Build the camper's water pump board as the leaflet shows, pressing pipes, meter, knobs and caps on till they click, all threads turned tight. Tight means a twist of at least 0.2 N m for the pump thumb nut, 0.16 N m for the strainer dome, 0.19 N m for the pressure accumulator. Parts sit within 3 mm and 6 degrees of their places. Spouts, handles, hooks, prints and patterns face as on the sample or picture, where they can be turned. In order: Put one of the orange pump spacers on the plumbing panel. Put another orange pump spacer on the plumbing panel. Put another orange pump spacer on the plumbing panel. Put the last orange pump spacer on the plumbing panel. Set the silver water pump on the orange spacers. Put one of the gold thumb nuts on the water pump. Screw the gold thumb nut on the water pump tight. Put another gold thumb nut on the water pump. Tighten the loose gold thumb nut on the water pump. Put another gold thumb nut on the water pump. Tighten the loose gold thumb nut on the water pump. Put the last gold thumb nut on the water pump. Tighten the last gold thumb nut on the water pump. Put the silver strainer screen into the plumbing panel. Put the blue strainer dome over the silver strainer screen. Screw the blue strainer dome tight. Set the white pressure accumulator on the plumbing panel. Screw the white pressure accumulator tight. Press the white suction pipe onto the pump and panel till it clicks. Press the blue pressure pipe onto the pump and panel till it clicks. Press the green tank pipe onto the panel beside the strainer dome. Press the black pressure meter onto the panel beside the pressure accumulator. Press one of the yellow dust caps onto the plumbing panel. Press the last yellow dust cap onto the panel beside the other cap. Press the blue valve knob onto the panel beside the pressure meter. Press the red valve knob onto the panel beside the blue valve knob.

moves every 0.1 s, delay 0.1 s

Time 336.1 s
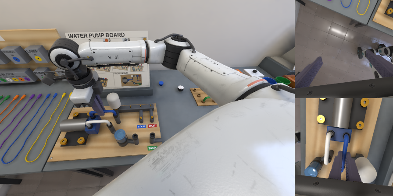C549 R451599317500600501493499600010e523540334 L376562227500600500583500556128e385527159 E466549

R500498501500500500514
hold
hold
hold
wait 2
R500498499
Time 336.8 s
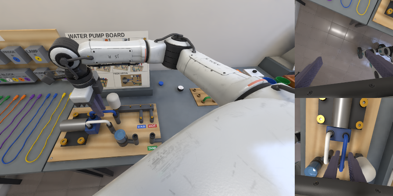C549 R451599317500600501493499600024e523539334 L376562227500600500583500556128e385527159 E466549

R502488500
R508477502500500500506
R523474506
R539477511e536484512
R552485514e551482513
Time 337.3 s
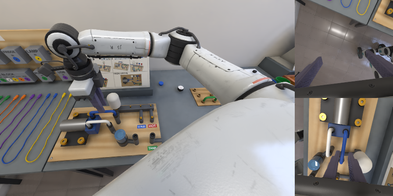C549 R456590319500600501493499600028e528536336 L376563227500600500583500556128e386527159 E466549

R561494515
R564501516
R564504516
R564505516
R564506516
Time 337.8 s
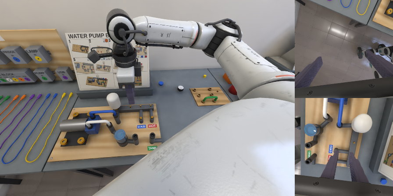C549 R488587327499600501493499600030e561533340 L376563227500600500583500556128e385527159 E466549

R564508517
R564509517
R564509516
R564509516
R563510516
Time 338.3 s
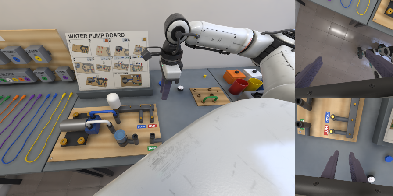C549 R523591336499600501493499600030e598536327 L376563227500600500583500556128e385527159 E466549

R562511516499500499500
R563512516
R563513517
R562514516
R561515516e518495466
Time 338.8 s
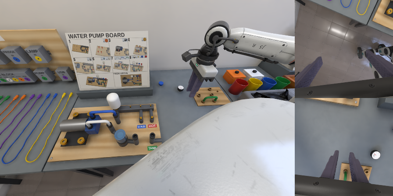C549 R559597345499600500493500600030e621533302 L376563227500600500583500556128e385527159 E466549

R561515516e512498473
R559515516e509499478
R547513512
R532509508
R516505504
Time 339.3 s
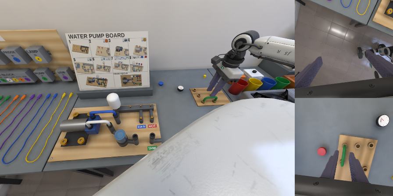C549 R590606353499600499493500600030e627532288 L376563227500600500583500556128e385528159 E466549

R505502501
hold
hold
hold
hold
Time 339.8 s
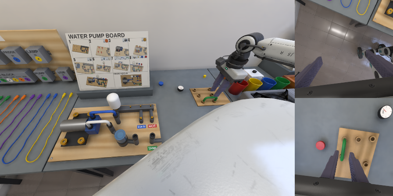C549 R595607354500600500493500600030e627532287 L376563227500600500583500556128e386528159 E466549

R499499501
hold
R499500500
hold
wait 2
R501509498
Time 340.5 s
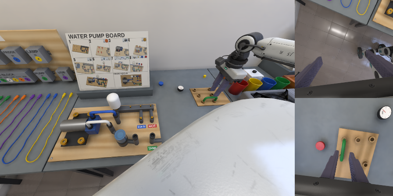C549 R594607354500600500493500600030e627532287 L376563227500600500583500556128e386528159 E466549

R501519497500499500500
R501522498
R500520500
R500512500
hold
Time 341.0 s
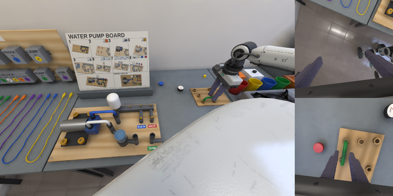C549 R595616354500600500492500600030e627531288 L376563227500600500583500556128e385528159 E466549

hold
R500500500500500500470
hold
hold
hold
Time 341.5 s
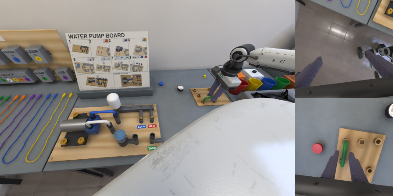C549 R595617354500600500492500600020e627531288 L376563227500600500583500556128e386528159 E466549

hold
hold
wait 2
R499487500
R494474500
R480472499
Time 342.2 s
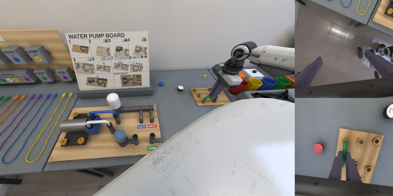C549 R594613354500600500492500600010e627531288 L376563227500600500583500556128e385528159 E466549

R464476498
R449481496
R439484492
R436485487499500500500
R436486484
